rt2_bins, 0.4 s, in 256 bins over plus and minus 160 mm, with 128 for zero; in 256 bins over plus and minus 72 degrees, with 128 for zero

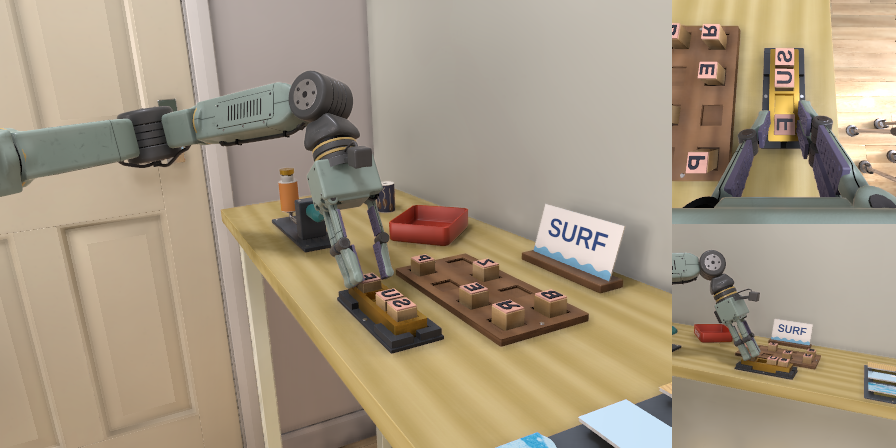R 660 -316 52, -15 -51 -85, -96 28 0, 34. Camera 247 -811 303, 57 77 -28, 79 -61 -7

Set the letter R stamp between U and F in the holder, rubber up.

0 128 128 134 128 128 128 166
